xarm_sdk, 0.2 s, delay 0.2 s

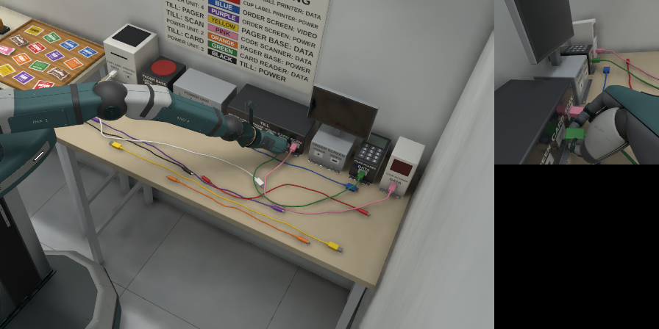R 614 635 889, -7 73 -68, 99 -2 -12, 0, tips 8 39 122, 17 63 126, 7 45 63. Base. Camera 1001 -458 2039, -28 61 -74, 88 47 6
arm.set_servo_cartesian([614.3, 635.0, 888.8, -169.8, -46.7, 81.3])
arm.set_gripper_position(0)
arm.move_thumb(7.7, 39.4, 122.1)
arm.move_index(17.0, 62.5, 126.2)
arm.move_middle(6.9, 44.7, 63.2)
base.move(0.0, 0.0, 0.0)

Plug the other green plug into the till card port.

arm.set_servo_cartesian([606.8, 645.2, 888.7, -168.6, -47.7, 80.0])
arm.move_thumb(15.9, 70.0, 106.1)
arm.move_index(22.5, 25.1, 106.0)
arm.move_middle(6.9, 44.7, 62.3)
base.move(0.1, 0.0, 0.0)
